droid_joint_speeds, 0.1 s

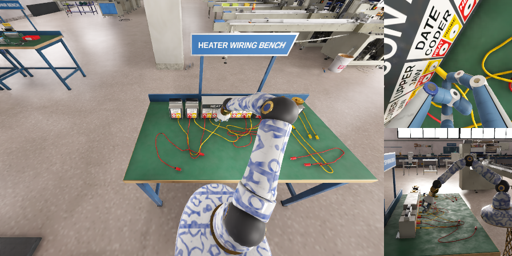R joints 28 49 33 90 -51 25 -150, 692 -57 47, 47 -1 -88, -88 -3 -47, 14, tips 0 27 100, 6 2 142, -11 3 145. Torso joints 539. Base. Head 0 49. Camera 18 151 711, 66 0 -75, 0 -100 0

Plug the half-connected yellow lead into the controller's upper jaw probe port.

[-0.03, 0.09, 0.05, -0.18, 0.03, 0.11, -0.07, 1.00, 0.000, 0.000, 0.000, 0.000, 0.000, 0.000, 0.000, 0.000, 0.000, 0.000, 0.000, 0.000, 0.00, 0.00, 0.00]
